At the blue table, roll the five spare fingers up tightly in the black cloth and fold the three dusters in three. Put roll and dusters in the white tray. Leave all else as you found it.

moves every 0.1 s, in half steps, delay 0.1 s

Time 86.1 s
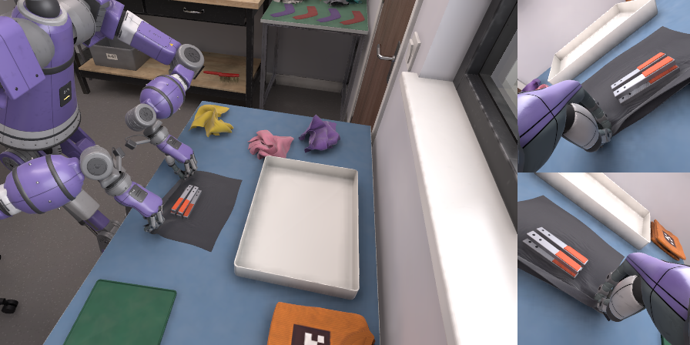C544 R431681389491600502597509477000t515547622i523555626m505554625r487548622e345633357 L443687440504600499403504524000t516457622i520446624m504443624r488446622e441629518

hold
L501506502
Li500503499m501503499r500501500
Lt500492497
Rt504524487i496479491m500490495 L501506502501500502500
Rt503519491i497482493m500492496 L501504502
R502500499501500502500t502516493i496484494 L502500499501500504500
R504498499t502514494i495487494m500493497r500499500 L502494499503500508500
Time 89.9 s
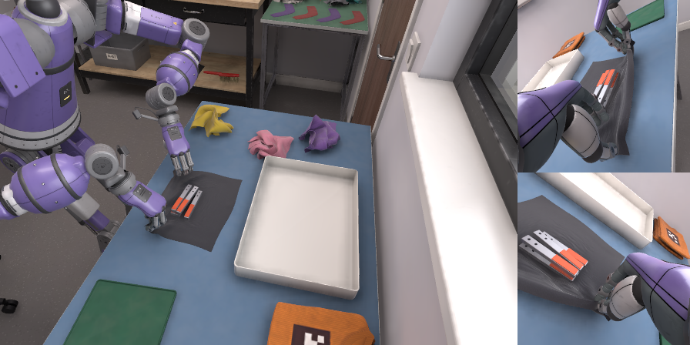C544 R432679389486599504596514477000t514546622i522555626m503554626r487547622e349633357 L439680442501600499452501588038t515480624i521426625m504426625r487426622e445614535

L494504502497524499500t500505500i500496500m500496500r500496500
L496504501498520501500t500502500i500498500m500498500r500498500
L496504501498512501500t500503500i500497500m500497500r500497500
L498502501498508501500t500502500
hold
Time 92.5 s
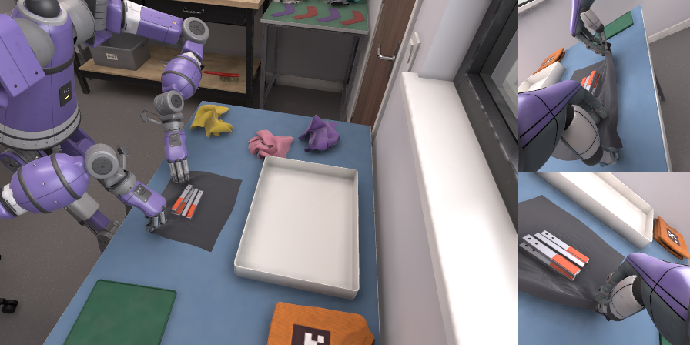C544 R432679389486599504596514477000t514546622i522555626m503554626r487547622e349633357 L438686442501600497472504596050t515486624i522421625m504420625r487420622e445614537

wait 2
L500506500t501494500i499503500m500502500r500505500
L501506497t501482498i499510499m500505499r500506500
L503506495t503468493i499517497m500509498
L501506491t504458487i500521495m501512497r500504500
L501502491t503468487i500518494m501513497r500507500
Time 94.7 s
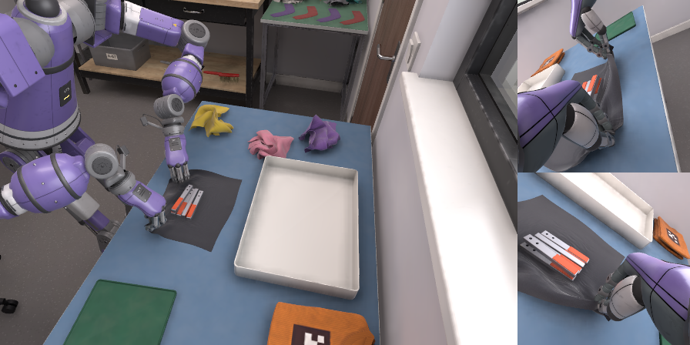C544 R432679389486599504596514477000t514546622i522555626m503554626r487547622e349633357 L439686437501600497472503596005t515466626i521447626m504447626r487448622e446614531

L504506499t500487498i500506499m500506499
Li500503499m500502499
L502506499t501476492i499511496m500506497
L502504499t503460483i498520491m501513494
Lt505450475i497525487m501516492
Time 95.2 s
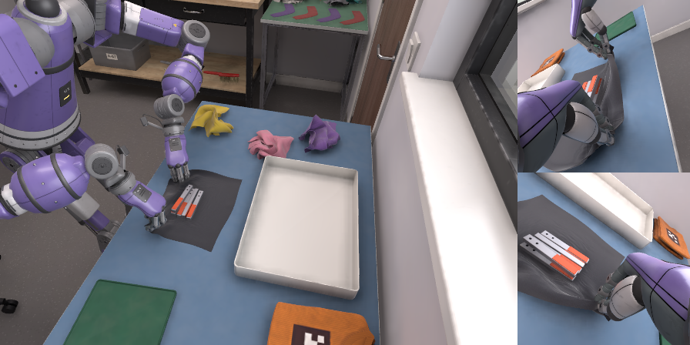C544 R432679389486599504596514477000t514546622i522555626m503554626r487547622e349633357 L439686436501600497472503596000t515464627i521450626m504449627r487453622e446614531

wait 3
Lm501515491
hold
hold
L500500500
hold
L500498500
hold
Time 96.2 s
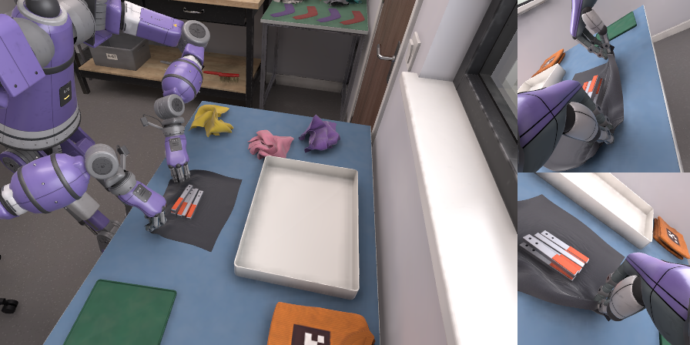C544 R432679389486599504596514477000t514546622i522555626m503554626r487547622e349633357 L439686436501600496472504596000t515463627i521448626m504450627r487453622e446614531

L500498500
hold
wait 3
L500496500501500502500
L502492499501500504500
R502498499501500502500 L506486500502500506500
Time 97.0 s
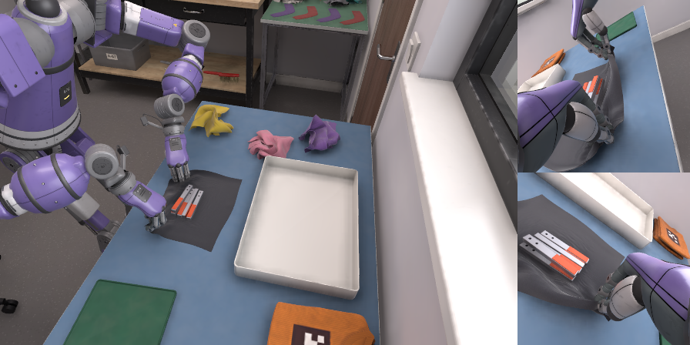C544 R432679389486599504596514477000t514546622i522555626m503554626r487547622e349633357 L439685436501600497472504596000t515463627i521448626m504450627r487453622e446614531

R504498499 L508482499503500508500
R506498498499500504500 L510482499504500511500
R506496500500500506500 L511482496502500512500
R506494500503500508500 L516484497503500514500
R508494499503500508500 L516488497503500514500
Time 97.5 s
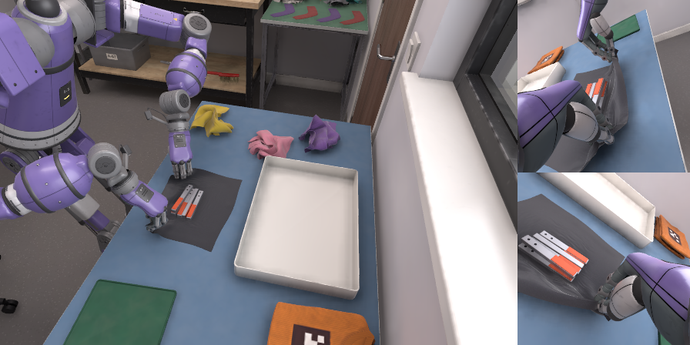C544 R433678389483599504596517477000t514546622i522555626m503554626r487547622e351634357 L441681436493600499472499596000t515462627i521448626m504450627r487453622e449607530

R510494499503500508500 L516490497504500513500
R511496496501500508500 L516492497504500511500
R512496498501500510500 L518492496502500512500
R512498498503500509500 L518494496502500512500e508476485
R514498497503500509500 L518496496504500513500
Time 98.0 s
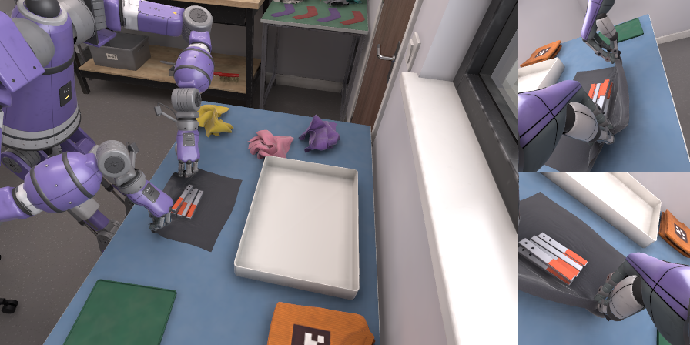C544 R435677388476597506594525477000t514546622i522555626m503554626r487547622e357635358 L445678435481598502472493596000t515462627i521448626m504450627r487453622e451601527

R518498496502500512500 L518498496504500513500
R518498496502500512500 L518498496502500512500
R518498496502500512500 L518498496502500512500
R518500496504500511500 L518500496504500511500
R518500496504500511500 L517502494504500513500e501506485
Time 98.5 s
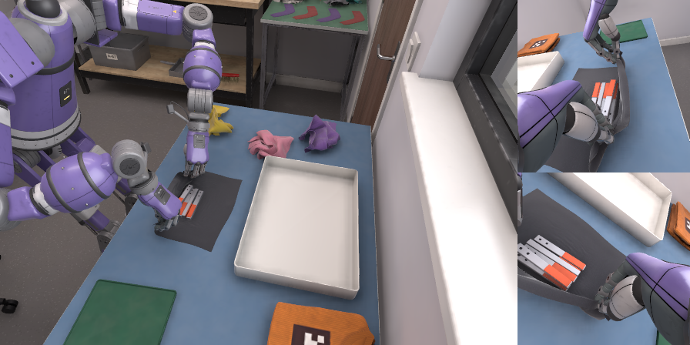C544 R439676388466594508591535478000t514546622i522555626m503554626r487547622e365636360 L449677434470595504474487596000t515462627i521448626m504450627r487453622e452599523

R518502496502500512500 L517502494503500514500
R520504496502500512500 L520502496502500512500
R522506497503500514500 L520506497504500511500
R522508497503500514500 L520506496504500511500
R520510497504500511500 L519506494504500511500
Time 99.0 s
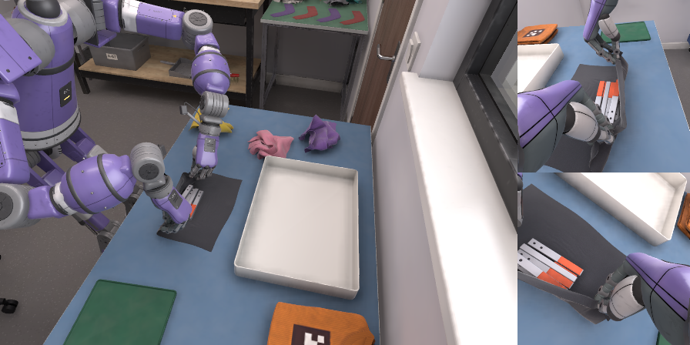C544 R444677387455589511586546479000t514546622i522555626m503554626r487547622e375636363 L454678433459591507475481595000t515462627i521448626m504450627r487453622e452603519

R518510496504500511500 L518508496502500512500
R516512497501500510500 L516510497502500512500
R514512497501500508500 L514510497503498509500
R510510499502500506500 L509506497502498506500
R506506498501500504500 L506504498501500504500
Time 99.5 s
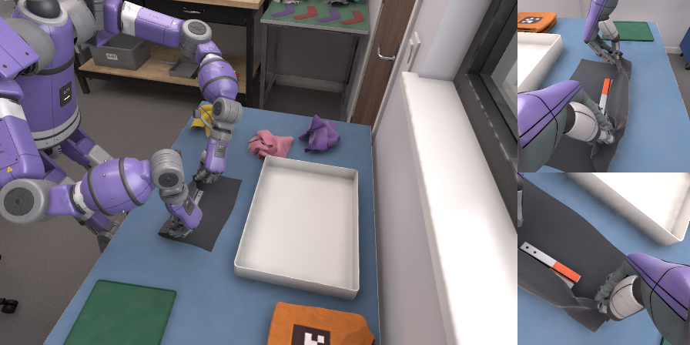C544 R448680386446583513581556480000t514546622i522555626m503554626r487547622e383636367 L458680432449586509477476595000t515462627i521448626m504450627r487453622e451608514

R502502499
hold
hold
hold
hold
R500498500 L500498500499500498500
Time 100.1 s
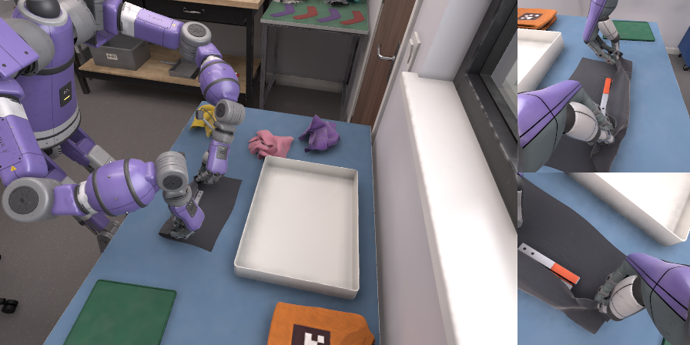C544 R449680386445582514580557480000t514546622i522555626m503554626r487547622e384636367 L459680432448585510478475594000t515462627i521448626m504450627r487453622e450609513

R498496501499500498500 L498496501499500496500
R498492501498500494500 L496494501498500494500
R496492501497500492500 L496492501498500494500
R494490502500500494500 L496492499498500494500
R496490501500500494500 L496492499499500492500
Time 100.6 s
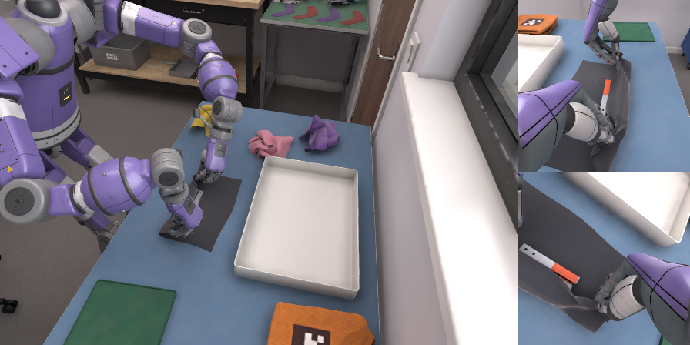C544 R449679386448584512582554480000t514546622i522555626m503554626r487547622e382636366 L458679432451587508477478595000t515462627i521448626m504450627r487453622e451607515

R496490501497500492500 L496490499499500492500
R496490501497500492500 L496490501497500492500
R496488501499500492500 L496490501497500492500e503482509
R496488501500500494500 L498490501497500492500e504480507
R496488501498500494500 L497490499498500494500
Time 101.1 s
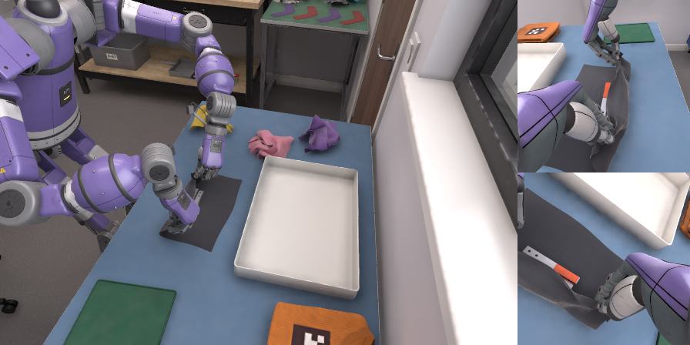C544 R448676386454588512586547479000t514546622i522555626m503554626r487547622e379636365 L458676432458591507475481595000t515462627i521448626m504450627r487453622e452603518

R496490501497500492500 L496492501498500494500
R496488501497500492500 L496490501499500492500
R497490503498500494500 L496490501499500492500
R497488503499500492500 L496488499497500492500
R496488501499500492500 L496490501497500492500
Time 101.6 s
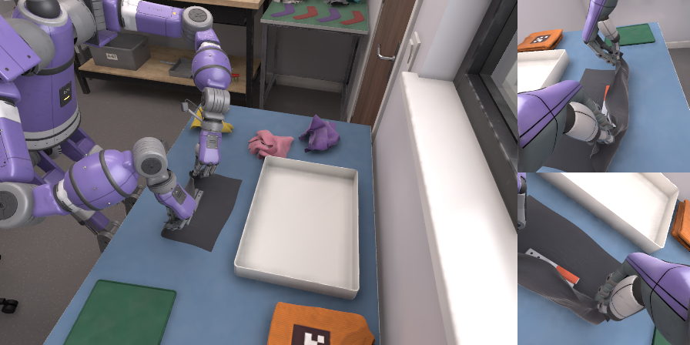C544 R447673387460591510588542478000t514546622i522555626m503554626r487547622e376636363 L457674432464593506474484595000t515462627i521448626m504450627r487453622e452599520

R496488501497500492500 L496492499499500492500
R497490503498500494500 L497490499500500494500
R497492503498500494500 L498492501498500494500
R498494501 L499496503
R500496500499500498500 L500498500499500498500
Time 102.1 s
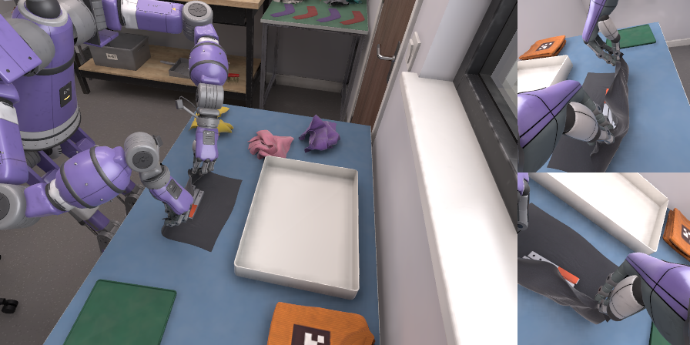C544 R446671388466594508591535478000t514546622i522555626m503554626r487547622e373635362 L456672432470595504473488596000t515462627i521448626m504450627r487453622e453596521

hold
L500498500
hold
hold
hold
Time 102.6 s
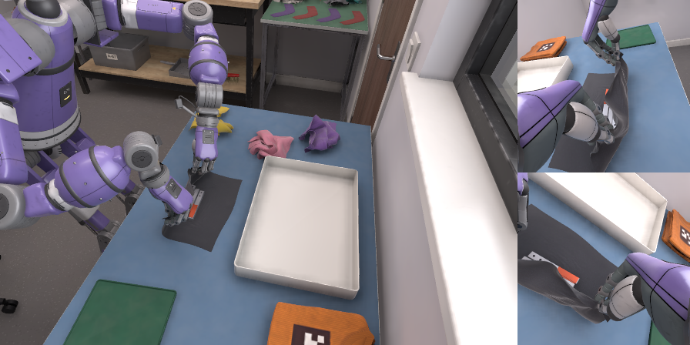C544 R446670387466594508591535478000t514546622i522555626m503554626r487547622e373635362 L456671432471595504473488596000t515462627i521448626m504450627r487453622e453595522

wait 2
L502502499
R502500499501500502500
R506502498501500504500 L504502499501500504500
R508506497502498506500 L506504498502500506500
R509508497503498508500 L508508497502500506500
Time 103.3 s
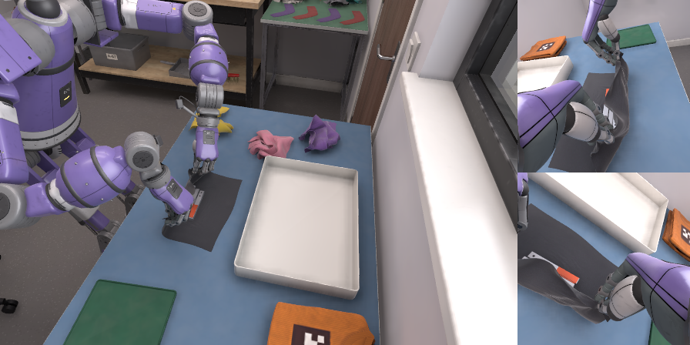C544 R447671387465593509591536478000t514546622i522555626m503554626r487547622e374635362 L457672432470595504473487595000t515462627i521448626m504450627r487453622e453596521

R509508497503500508500 L509508497502500506500
R510510499503500508500 L510510499503500508500
R511512496503500508500 L510510499503502508500
R511512496501500508500 L510512499503500508500
R509512497501500510500 L510510499501500508500
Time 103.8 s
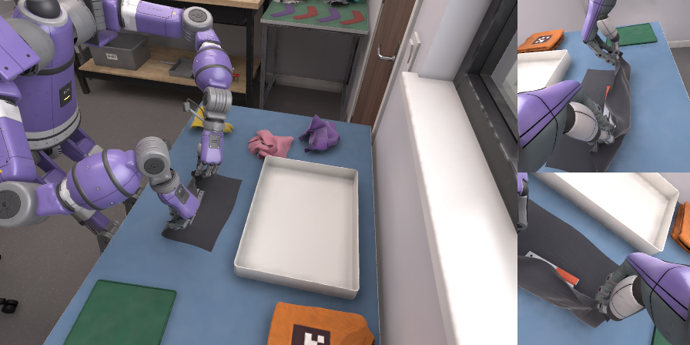C544 R449673387458590511588543479000t514546622i522555626m503554626r487547622e378635364 L459674431464593506475484595000t515462627i521448626m504450627r487453622e452600519

R509514495501500510500 L508514499501500510500
R509516495503500509500 L509514497503500509500
R511516496503500509500 L509516497503500509500
R509518497501500510500 L508516499503500509500
R508518497500500506500 L506516500502500506500
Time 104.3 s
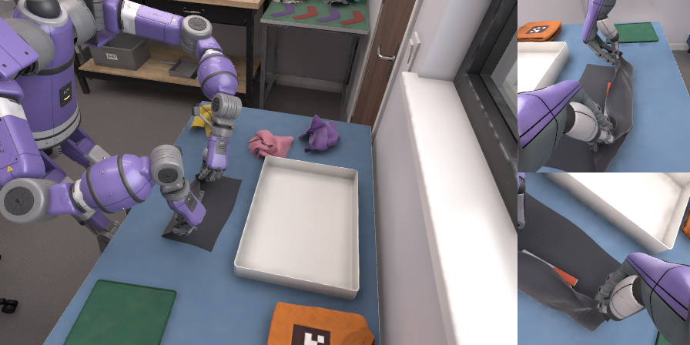C544 R452677385450586512583552480000t514546622i522555626m503554626r487547622e384635366 L461678431456589508476480595000t515462627i521448626m504450627r487453622e451605515

R505520496 L506518500501500504500
R503520497 L504516501
R501520497 L502516499
R502516499 L503512501
R502510499500500500500 L503508501
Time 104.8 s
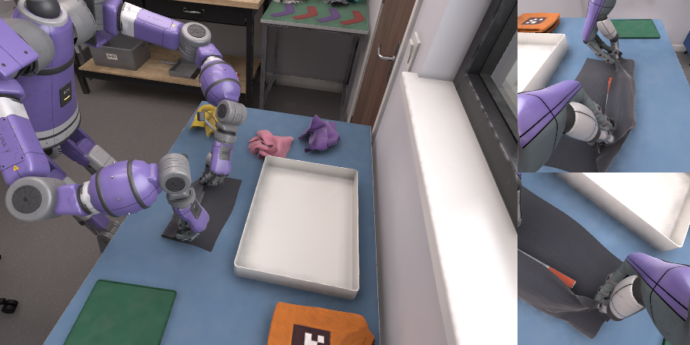C544 R453682385447584513582554480000t514546622i522555626m503554626r487547622e385636368 L462682431452587509477478595000t515462627i521448626m504450627r487453622e450609512

hold
hold
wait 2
Rt502506498i498490496r500501500 L501500502t505456478i497524488m502514492r500499500
R502498499t502501499i499494497m501498498r500504500 L501498504t502470488i498516493m501509495r500498500
Rt501491502i499502499m501504499r500511501 L499498504t500492496i499501498m501498497r500492500e501492504
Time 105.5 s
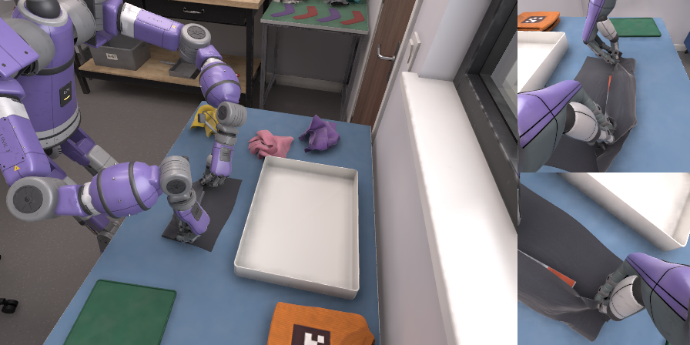C544 R453683385447584513582554480000t514546622i522555626m503554626r487547622e385636368 L463683431453588509477478595000t515462626i521448626m503450627r487453622e450610512

R502498499499500498500t501492502i499501499m501502499r500508500 L499498504t500494498i499502499m502501498r500497500e500492506
R502500499t501486502i499506499m500507499r500510500 L500500506t499499497i499497499m501496498r500493500e500496506
R504500499501500497500t500494501i500503500m500503500r500504500 L500500506498500501500t499498497i500499499m501498499r500497500
R504498501t500492500i500507500m500507500r500508500 L500498506t499503497i500493498m501492499r500492500
R502498499499500498500t500498500i500503500m500503500r500503500 Lt500502498i500495499m500496500r500497500
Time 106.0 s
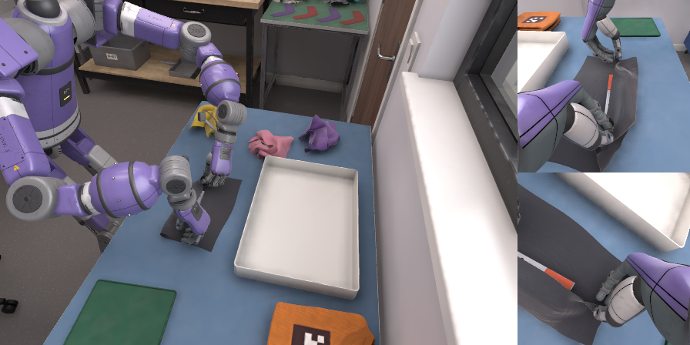C544 R454683384449585513582553480012t515533624i521560625m504560625r487560622e385636368 L463682433453588508477478595002t515462624i521445625m504445625r487445622e450609513

R502498499t500494500i500507500m500506500r500507500 L499500504t500508500i500491500m500493501r500493500
R502498499499500498500 L499500504t500510501i500491501m499492500r500491500
Lt500509502m500493500
L501498502t500505501r500495500
hold
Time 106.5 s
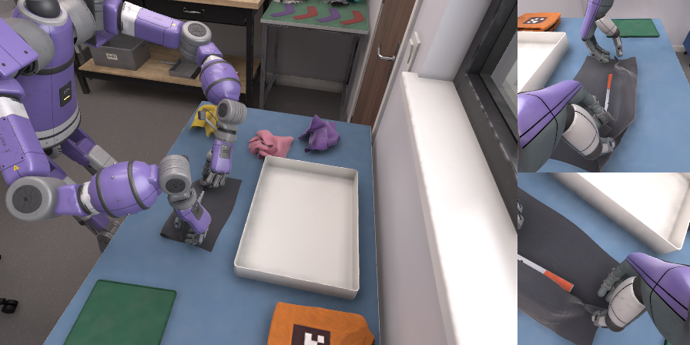C544 R454682384450586512583552480025t515527624i521567625m504567625r487568622e385636368 L462682434452588508477479595023t515472624i521433625m504434625r487434622e450609514

hold
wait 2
R504500499499502498500 L502500499502498499500
R508500497499502496500 L504500501501498497500
R514498497497500492500 L507498502500496494500
R518498496497500491500 L509496503501494489500
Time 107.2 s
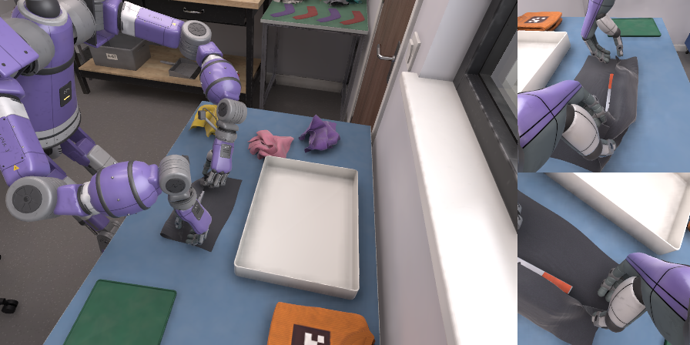C544 R455682384451586513584551479026t515527624i521567625m504567625r487568622e385636368 L463682434453588508476478595026t515474624i521432625m504433625r487432622e450608514

R520496496496500487500 L511494503502490487500
R515496495497500484500m500501500 L511492503502490487500
R508496497497500484500 L512492504502490487500
R500496500496500487500t500499500i500501500m500501500r500501500 L510492505503488489500m500499500r500499500
R499494503496500487500 L508490506503488489500
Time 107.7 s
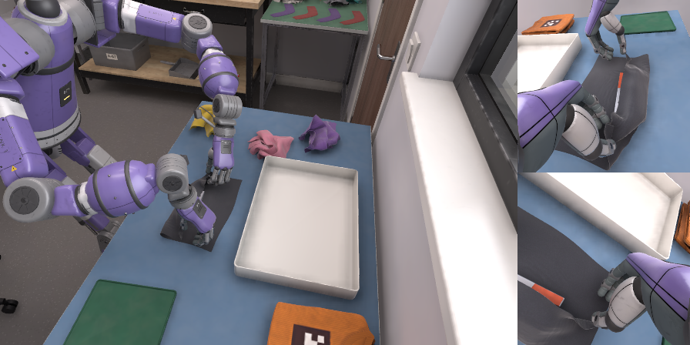C544 R460682383462592510589540478026t515526624i521567625m504568625r487568622e384636368 L466681435463593506466480592026t515474624i521432625m504433625r487432622e452603518

R499492503497500486500t500497500i500502500m500502500r500502500 L508490506502488487500t500501500i500499500m500499500r500499500e506464506
R497490503497500486500t500498500 L508490506502488487500e506462504
R497488503497500486500t500497500i500502500m500503500r500503500 L508490506501488489500t500502500i500498500m500498500r500498500e503466503
R499488503496500489500i500502500 L508488506501488489500e503470501
R499488504496500489500t500497500i500503500m500503500r500503500 L508488506503488489500t500503500i500498500m500498500r500498500
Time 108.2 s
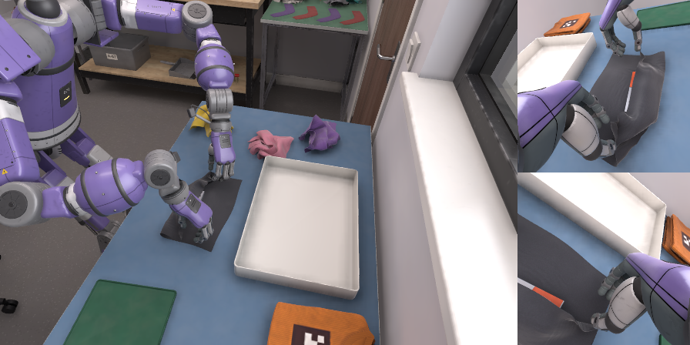C544 R459679384474596507593527477031t515524624i521570625m504570625r487571622e378638366 L469678436472596504454483587028t515475624i521431625m504431625r487431622e453595519

R497488505498500488500t500497500i500503500m500503500r500503500 L506488506503486489500
R497484505498500488500 L506486504501486489500t500503500i500497500m500497500r500498500
R496482506498500488500t501496500i500504500m500504500r500504500 L504488505501486489500
R498482507496500489500i500502500m500502500r500502500 L504488505501486489500t500503500i500497500m500497500r500497500e501484502
R497484505497500491500t500495500i500504500m500504500r500504500e489494491 L502488506501488489500
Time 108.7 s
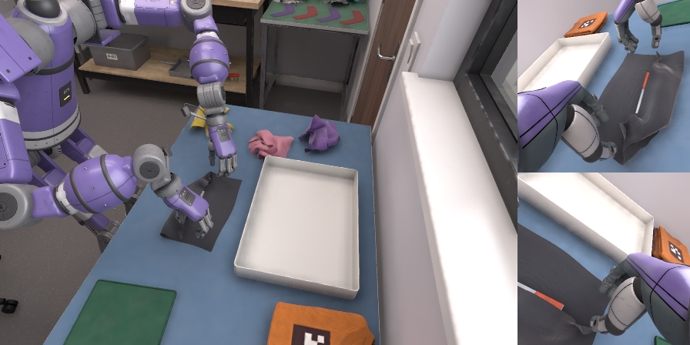C544 R459676385485599504596516476040t515520624i521574625m504574625r487575622e373638364 L471675437482598502442488580036t514478624i521428625m504428625r487428622e453588521

R497486505497500492500t500498500i500502500m500502500r500502500 L501488504499490492500
R497490503500500494500t500497500i500503500m500503500r500503500 L503490501499492496500
R499496504i500502500 L501496502499494498500
R501498502499500498500
R500498500
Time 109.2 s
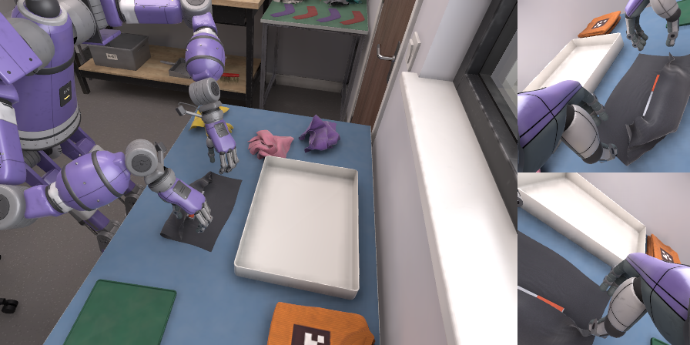C544 R459672386491600502597509476049t515515624i521578625m504579625r487579622e371637363 L472672438488599500434492575039t514480624i521426625m504426625r487425622e453587522

hold
hold
R500500506t500498500i500502500m500502500r500502500 L503498503501500497500
R496500514499498498500t500497500i500503500 L506498506501500496500
R492500528499498496500t500495500i500505500m500505500r500505500 L510496511500500494500
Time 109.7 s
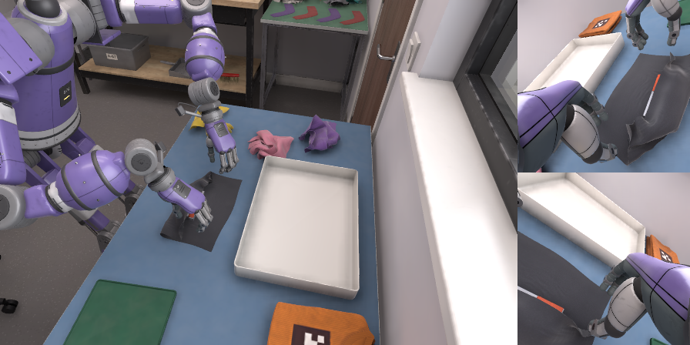C544 R459672386492600502597509476050t515514624i521579625m504580625r487580622e371637363 L472672438489599501434492575039t514480624i521426625m504426625r487425622e453587523

R490500539498498494500t500498500i500502500m500502500r500502500 L514494516499500492500
R487502551500498494500t500494500i500506500m500507500r500507500 L520492523499500490500
R487502555500498494500t500498500i500502500m500502500r500502500 L524492528501500489500
R486502553498498494500t500493500i500507500m500507500r500507500 L524494528501500491500
R485504551498498494500 L524494528500500494500
